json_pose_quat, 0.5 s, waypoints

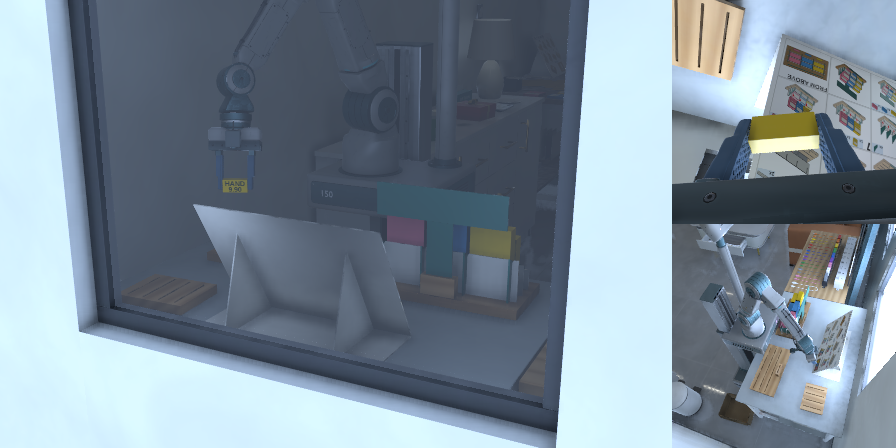R 503 -110 1053, 24 11 -97, -45 90 -1, 53. Base. Camera 1992 940 1507, -84 -45 -29, -47 88 -1
{"arm": {"position": [0.503, -0.110, 1.053], "rotation": [0.128, -0.227, 0.965, 0.027], "gripper": 0.053}, "base": [0.000, 0.000, 0.000]}

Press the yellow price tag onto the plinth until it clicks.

{"arm": {"position": [0.409, 0.005, 1.074], "rotation": [0.112, -0.514, 0.847, 0.070], "gripper": 0.043}}
